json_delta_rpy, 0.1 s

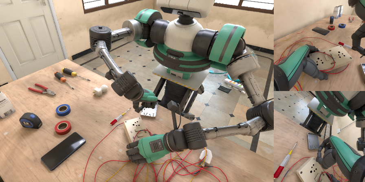R 406 27 76, 1 0 -100, -99 14 -1, 0, tips 17 39 107, 19 52 109, 7 45 63, -10 43 56, -22 42 51. L 510 105 25, -29 -45 -84, -85 53 0, 89, tips 15 5 124, 21 -99 125, 4 -98 125, -12 -99 122, -28 -97 106. Camera 804 295 562, -62 -47 -63, -61 79 1

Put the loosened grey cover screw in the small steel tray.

{"right": {"position": {"x": -10.1, "y": -1.7, "z": -2.3}, "rotation": {"roll": 0.0, "pitch": 0.0, "yaw": -9.2}}, "left": {"position": {"x": -0.1, "y": 0.0, "z": 0.0}, "grip": 0.90}}
